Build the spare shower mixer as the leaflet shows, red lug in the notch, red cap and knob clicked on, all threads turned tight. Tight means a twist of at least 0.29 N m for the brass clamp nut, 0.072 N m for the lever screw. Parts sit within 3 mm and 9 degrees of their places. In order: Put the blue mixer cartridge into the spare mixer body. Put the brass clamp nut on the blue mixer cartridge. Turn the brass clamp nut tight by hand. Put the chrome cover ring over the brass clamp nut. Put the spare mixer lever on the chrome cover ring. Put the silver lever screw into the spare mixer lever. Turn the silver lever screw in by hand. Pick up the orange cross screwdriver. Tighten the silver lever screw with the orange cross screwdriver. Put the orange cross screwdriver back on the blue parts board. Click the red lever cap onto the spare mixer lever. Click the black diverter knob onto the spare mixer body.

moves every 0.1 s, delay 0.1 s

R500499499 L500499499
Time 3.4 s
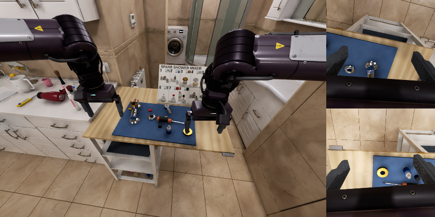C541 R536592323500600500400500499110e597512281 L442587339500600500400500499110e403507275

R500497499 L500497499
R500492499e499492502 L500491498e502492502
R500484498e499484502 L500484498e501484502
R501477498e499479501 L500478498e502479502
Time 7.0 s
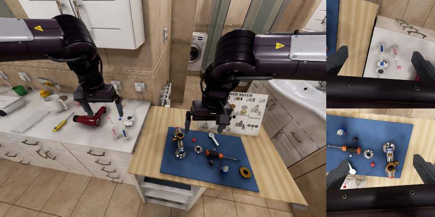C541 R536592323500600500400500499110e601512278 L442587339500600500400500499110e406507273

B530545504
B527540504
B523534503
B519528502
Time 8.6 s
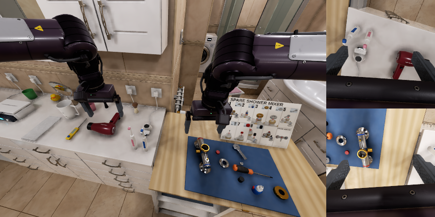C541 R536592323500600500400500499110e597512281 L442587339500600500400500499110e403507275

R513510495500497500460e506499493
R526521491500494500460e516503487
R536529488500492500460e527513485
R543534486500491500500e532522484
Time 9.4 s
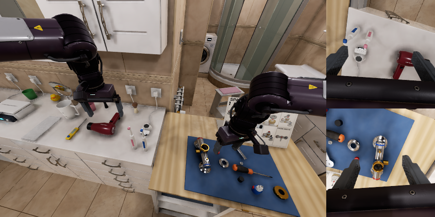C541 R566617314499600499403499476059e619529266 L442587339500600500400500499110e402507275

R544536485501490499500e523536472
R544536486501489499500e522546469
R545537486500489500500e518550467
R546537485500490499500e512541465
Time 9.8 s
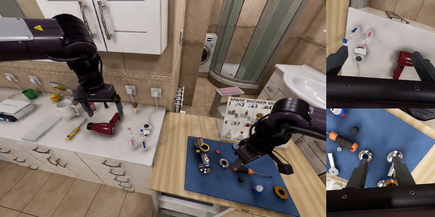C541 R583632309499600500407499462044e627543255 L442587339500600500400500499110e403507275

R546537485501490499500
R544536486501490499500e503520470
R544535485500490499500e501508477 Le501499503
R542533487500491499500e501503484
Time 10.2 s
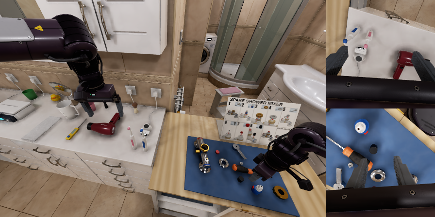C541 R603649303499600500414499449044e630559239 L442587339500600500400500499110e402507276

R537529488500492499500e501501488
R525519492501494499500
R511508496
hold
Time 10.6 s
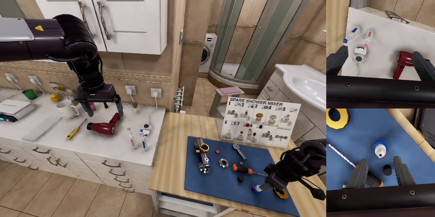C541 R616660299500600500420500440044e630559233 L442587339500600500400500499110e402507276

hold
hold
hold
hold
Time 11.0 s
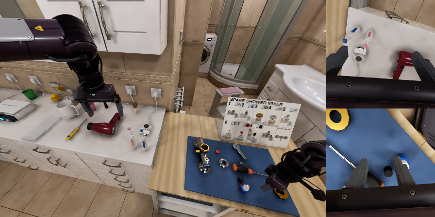C541 R617660298500600500420500440044e630559232 L442587339500600500400500499110e402507276

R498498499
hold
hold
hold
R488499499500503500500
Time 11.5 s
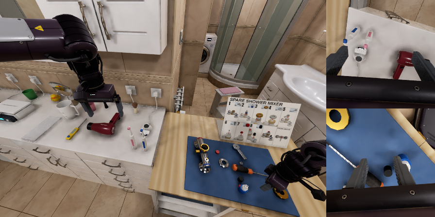C541 R616659299500600500420500440044e630559232 L442587339500600500400500499110e402507276

R476499500500506500500
R468499500500509500500
R465499500500510500500
R471499500500508500500
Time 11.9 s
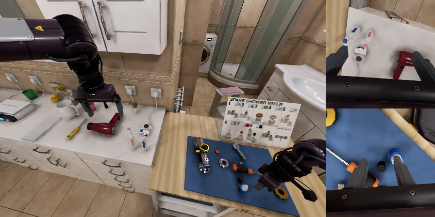C541 R607659299500600500415500447044e630559236 L442587339500600500400500499110e402507276

R480499499500505501500
R489499499500503501500
R496499499500501500500
hold
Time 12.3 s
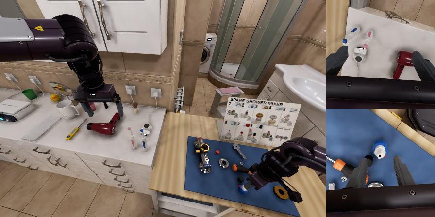C541 R598659299500600500411500455044e630558240 L442587339500600500400500499110e402507276

hold
R501508499500499500500
R501517499500498500500
R501521500500498500500
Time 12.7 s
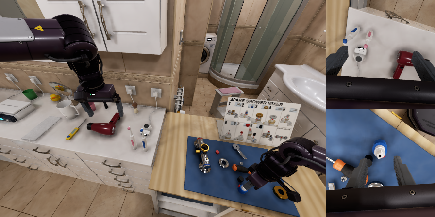C541 R599661299500600500411500454044e630558241 L442587339500600500400500499110e402507276

R501522500 L499500499
R500520499
R499516498
R499509498
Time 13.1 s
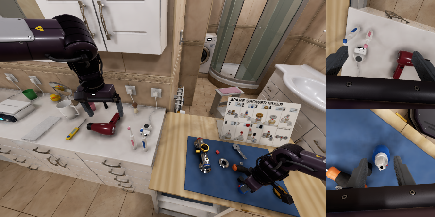C541 R599672299500600499412500453044e629559247 L442587339500600500400500499110e402507276

hold
hold
hold
hold
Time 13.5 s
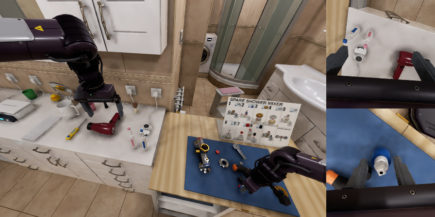C541 R599673299500600500412500453044e630559248 L442587339500600500400500499110e402507276

R499499500500500500460
R499499500500500500460
R499499499501500500460
hold
hold
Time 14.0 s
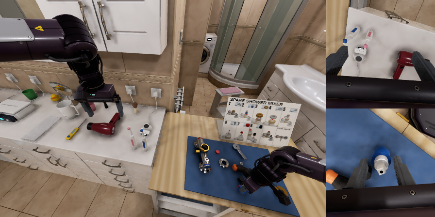C541 R599673299500600500412500453044e630559247 L442587339500600500400500499110e402507276

R499499499500500500469
hold
R499499499
R497493502500498500500
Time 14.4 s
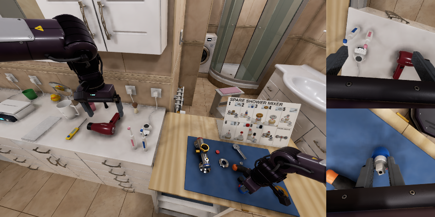C541 R599673299500600500412500453023e630559247 L442587339500600500400500499110e402507276

R493482507500496499500
R484473516500492499500
R474469528500487500500
R468469536500483500500
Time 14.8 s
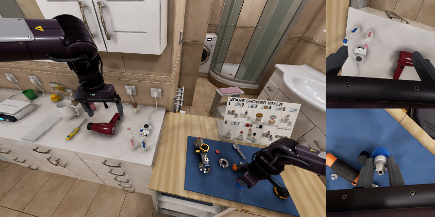C541 R594665305500600500417500445023e629558249 L442587339500600500400500499110e402507276

R467469538500482500500
R467469538500482500500
R466469538500482500500
R466473538500481500500
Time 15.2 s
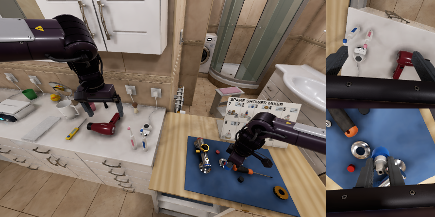C541 R580651322500600500435500424023e624554266 L442587339500600500400500499110e402507275

R465478539500481500500
R465486539500481500500e467487543
R466494538500482500500e463488541
R474501530501486500500e468494531
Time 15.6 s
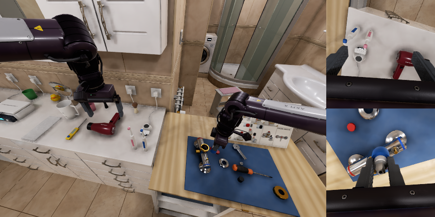C541 R563644341500600499463499407023e608548289 L442587339500600500400500499110e402507275

R486508515501492500500e480501518
R496509504501497500500e493506507
Re496505504
hold
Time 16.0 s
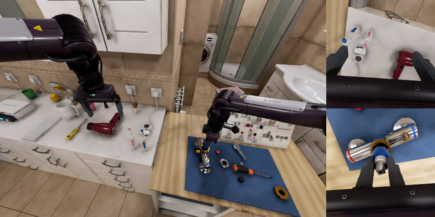C541 R560647346500600500470500405023e604549293 L442587339500600500400500499110e403507275

hold
R500500499
hold
hold
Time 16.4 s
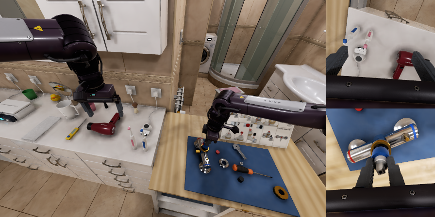C541 R560647346500600500470500405023e604549293 L442587339500600500400500499110e402507275

R500500498
hold
hold
hold
R500500499
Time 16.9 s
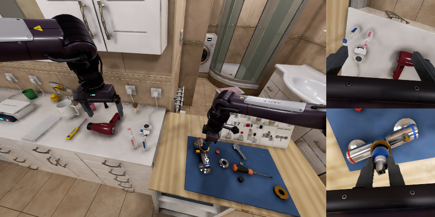C541 R560647346500600500470500405023e604549293 L442587339500600500400500499110e402507275

R501502498
R501504498
R500505498
R500505498
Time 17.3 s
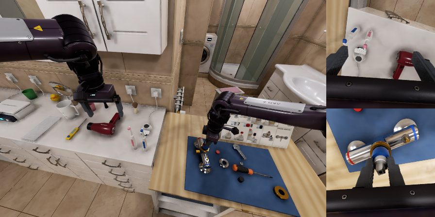C541 R560649346500600500470500405023e604550293 L442587339500600500400500499110e402507275

R500504499
R500504499
R500505498
R500505499
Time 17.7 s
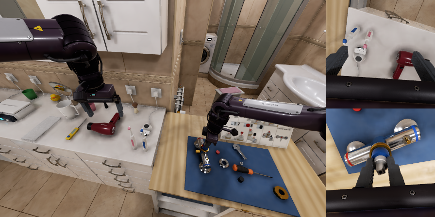C541 R560651346500600500470500405023e604551293 L442587339500600500400500499110e402507275

R500505499
R500504499
R500504498
R500505498
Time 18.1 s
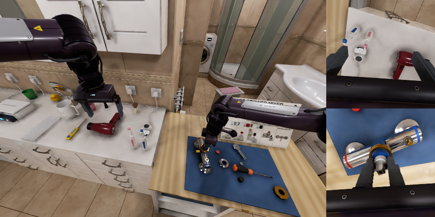C541 R560654346500600500470500405023e603552294 L442587339500600500400500499110e402507275

R500505498
R500505498
R501505499
R501504499
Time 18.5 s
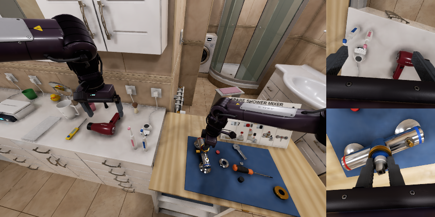C541 R560656345500600500470500405023e603553294 L442587339500600500400500499110e402507275

R500504498
R500504498
hold
hold
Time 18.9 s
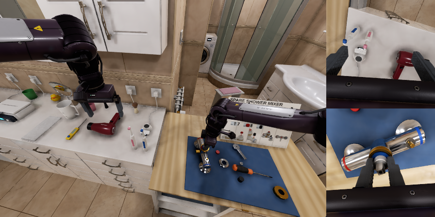C541 R560657346500600501470501405023e603554295 L442587339500600500400500499110e402507276

R500500500500500500500
hold
hold
hold
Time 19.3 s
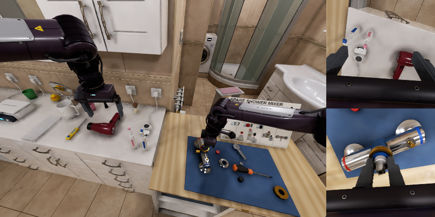C541 R560657346500600500470500405023e602554295 L442587339500600500400500499110e403507275

R500499499500500500500
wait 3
R500499499500500500540
R500499499500500500540
R500499499501500500540
R500499499501500500540
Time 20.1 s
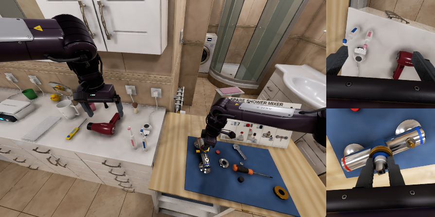C541 R560657346500600500470500405023e602554294 L442587339500600500400500499110e402507275

R500499499500500500540
R500499499500500500540
R500500499500500500531
hold
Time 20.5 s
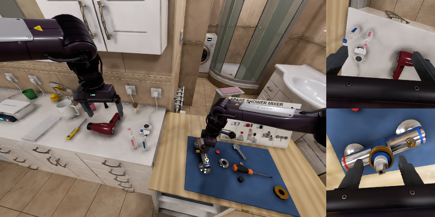C541 R560657346500600500470500405063e603554294 L442587339500600500400500499110e402507275

R499499498
hold
hold
R501493498
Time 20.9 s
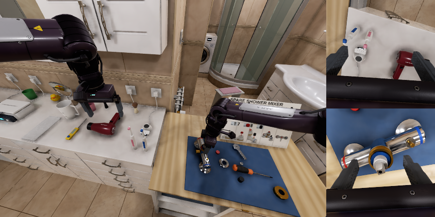C541 R560657346500600500470500405077e603554294 L442587339500600500400500499110e402507275

R502485497
R512484491499494500500
R527491482499485500500
R539501476500479500500
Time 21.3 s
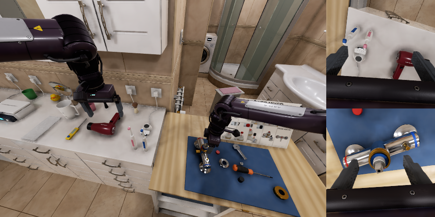C541 R564652343500600499477499403077e606552292 L442587339500600500400500499110e403507275

R545508473500476500500
R548511472500475500500e524500469
R547512472500475500500
R546512472500475500500e521508466
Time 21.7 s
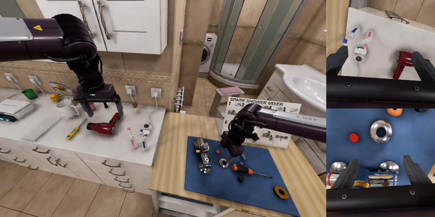C541 R584655332500600500513500401077e617551278 L442587339500600500400500499110e402507275

R546512471500475500500e521514462
R547513471500475499500e517512464
R547512471500474499500
R546511473500474500500
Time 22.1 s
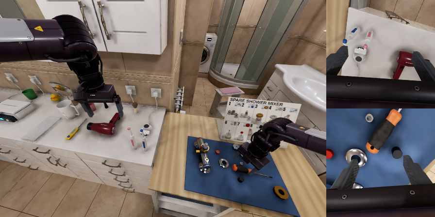C541 R604661320500600499549499413077e626555261 L442587339500600500400500499110e402507276

R546512472500474500500
R546512471500475500500
R546511471500475500500
R545511472500475500500
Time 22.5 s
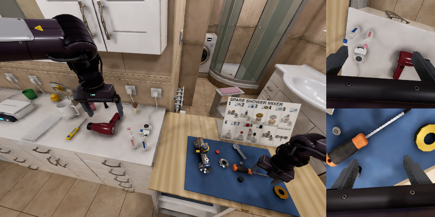C541 R625667308500600499579500438077e630558247 L442587339500600500400500499110e402507276

R543511474501476500500
R536509478501479500500
R526506483500485499500
R514502491500491499500
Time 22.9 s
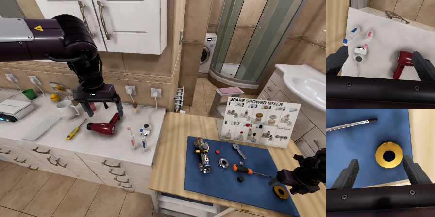C541 R644672297500600500595500470077e630559238 L442587339500600500400500499110e402507276

R505500496
hold
hold
hold
hold
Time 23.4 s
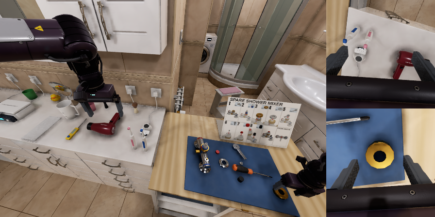C541 R646672296500600500596500473077e630559238 L442587339500600500400500499110e402507276

hold
R498498499
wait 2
R499500499
R499508499
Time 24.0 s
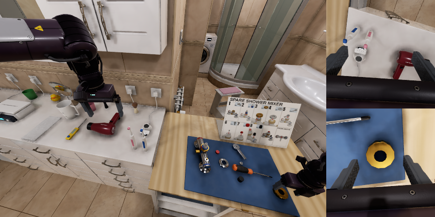C541 R645672296500600500596500473077e630559238 L442587339500600500400500499110e402507276

R499517499
R499520500
R499517499
R499509499
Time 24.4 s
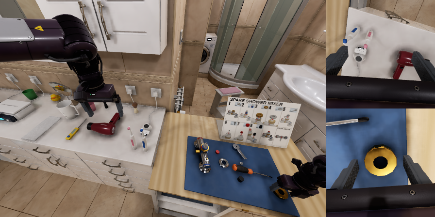C541 R645680296500600499596500473077e630559242 L442587339500600500400500499110e402507276

hold
R499499499
hold
R499499499500500500460
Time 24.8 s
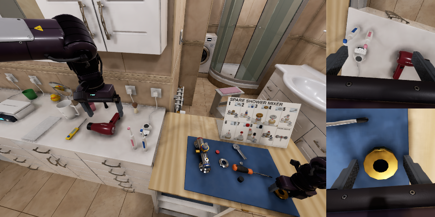C541 R645681296500600500596500473077e630560244 L442587339500600500400500499110e402507276

R499499499500500500460
R499499499500500500460
hold
hold
R499498499501500500460
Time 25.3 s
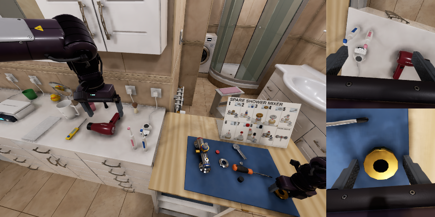C541 R645681296500600499596500472068e630560244 L442587339500600500400500499110e402507276

R499498499501500500460
R499498499500500500490
R498497500500499500490
R494488503500496500490
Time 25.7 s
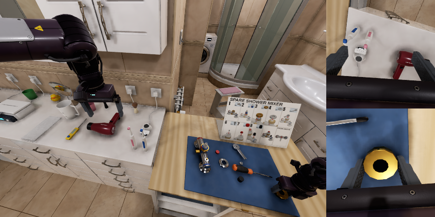C541 R645681296500600500596500473055e630560244 L442587339500600500400500499110e402507276

R487479506500491500500
R474474513500481500500
R462473520500472500500
R456474524500468500500
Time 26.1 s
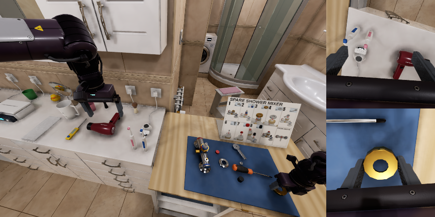C541 R639674300500600500599500488055e630559241 L442587339500600500400500499110e402507276

R455475525500467500500
R455475525500467500500
R456474524500467500500
R456474524500467500500
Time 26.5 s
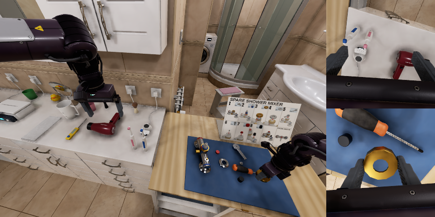C541 R620663311500600500593500538055e630558246 L442587339500600500400500499110e402507276

R456474524500467500500
R456474524500467500500
R455475524500468500500
R455477524499468500500
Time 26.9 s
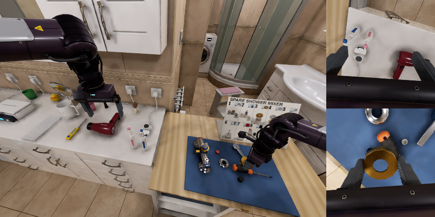C541 R599650323500600501557499582055e626555262 L442587339500600500400500499110e402507276

R454480525500466500500
R453486525500465500500e477486542
R453492525500465500500e471484544
R453495527500465500500
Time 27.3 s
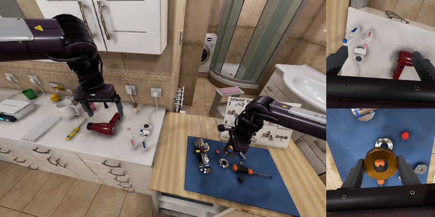C541 R581643333500600500514500599055e619551275 L442587339500600500400500499110e402507275

R453499525500466501500e463488541
R463504519501473501500e470491530
R477507512501483500500
R490513504500492500500
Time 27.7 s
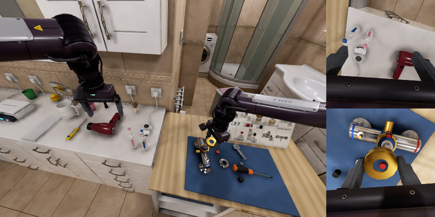C541 R562644344500600500466500594055e606546291 L442587339500600500400500499110e403507275

R498515500
R501510499
R501502499501500500500
hold
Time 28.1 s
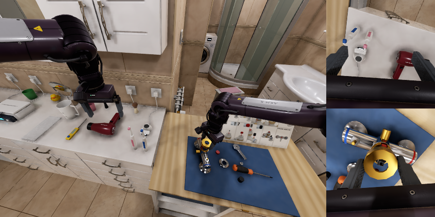C541 R559649346500600500459500591055e602549294 L442587339500600500400500499110e402507275

hold
hold
hold
hold
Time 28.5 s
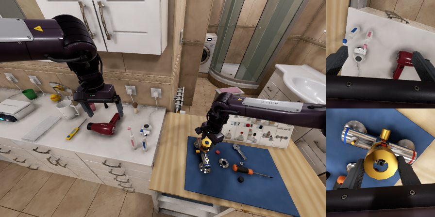C541 R559649346500600500459500591055e603549294 L442588339500600500400500499110e402507275

R501499499
hold
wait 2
R500501499
R500503499
